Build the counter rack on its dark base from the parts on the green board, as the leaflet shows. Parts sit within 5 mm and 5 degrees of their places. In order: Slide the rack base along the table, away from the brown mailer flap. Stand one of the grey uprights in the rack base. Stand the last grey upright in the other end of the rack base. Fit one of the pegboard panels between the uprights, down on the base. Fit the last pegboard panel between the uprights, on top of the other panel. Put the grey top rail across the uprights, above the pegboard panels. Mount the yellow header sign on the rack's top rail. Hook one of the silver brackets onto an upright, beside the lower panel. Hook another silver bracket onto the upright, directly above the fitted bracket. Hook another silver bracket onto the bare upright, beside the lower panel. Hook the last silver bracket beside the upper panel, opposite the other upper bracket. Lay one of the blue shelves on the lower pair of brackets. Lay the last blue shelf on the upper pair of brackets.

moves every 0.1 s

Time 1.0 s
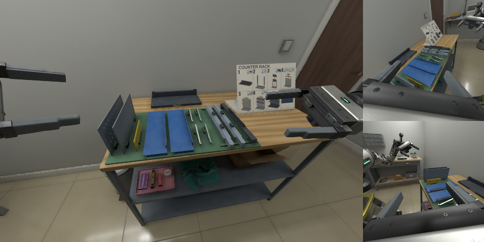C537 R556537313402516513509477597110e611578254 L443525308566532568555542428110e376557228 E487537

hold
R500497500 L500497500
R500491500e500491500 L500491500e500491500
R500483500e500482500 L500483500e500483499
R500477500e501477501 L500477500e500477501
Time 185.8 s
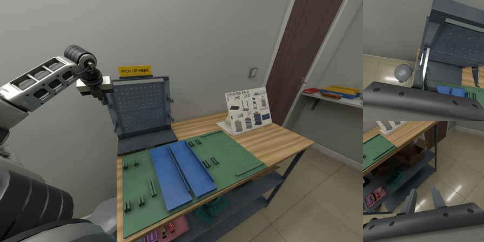C530 R631597247512567573599500484035e604516154 L410550385481584550593499537006e391535298 E535530

L490508526
L493505518
L497502509
hold
hold
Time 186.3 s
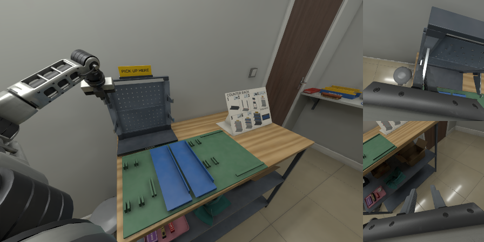C530 R631597247512567573599500484035e604516154 L408552391480584551593499537006e393534302 E535530

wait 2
L499501500
L499501500501500501500
L499502500
L500502500
L500503501
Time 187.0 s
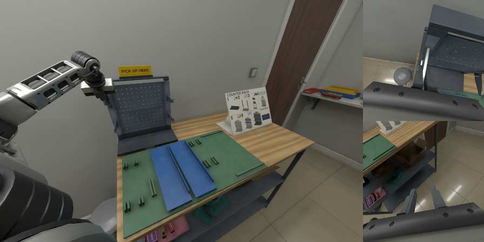C530 R631597247512567573599500484035e604516154 L407553391479583551593500537006e392534302 E535530

L500503501
L499503501
L499502501
L500503501
L500504500
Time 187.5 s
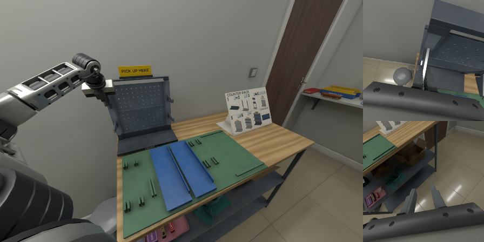C530 R631597247512567573599500484035e604516154 L407554392479583551593500537006e392534301 E535530

L500505500
L500506500
L500506499
L500506499
L500505500
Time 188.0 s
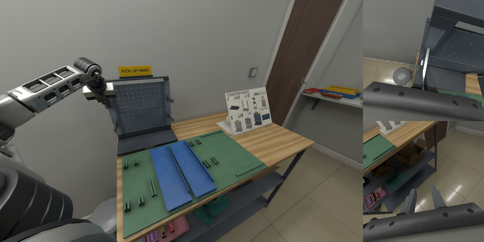C530 R631597247512567573599500484035e604516154 L407558392479583551593500537006e392535300 E535530

L500505500
L500505500
L500505500
L501505500
L501504500
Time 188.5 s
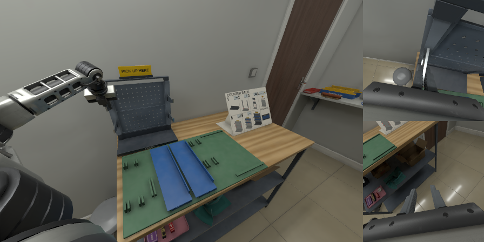C530 R631597247512567573599500484035e604516154 L407560392479583551593500537006e391535300 E535530

L500503500
hold
hold
L500502500499500500529
hold
